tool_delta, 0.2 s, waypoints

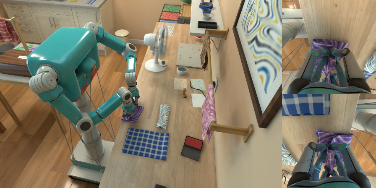R -77 1046 900, 13 99 7, -54 1 84, 5, tips 0 -9 121, 5 0 119, 0 9 121, -10 0 121. L -54 1048 1022, 9 99 -10, 84 -2 54, 5, tips 0 10 122, 7 0 120, 0 -8 121, -11 0 122. Base. Camera 2011, 0 69 73, 100 1 0

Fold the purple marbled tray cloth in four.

R495493510498503500495t500509495i489500493m500485491r515500491 L494507509503502500495t500496498i498500499m500504498r507500497
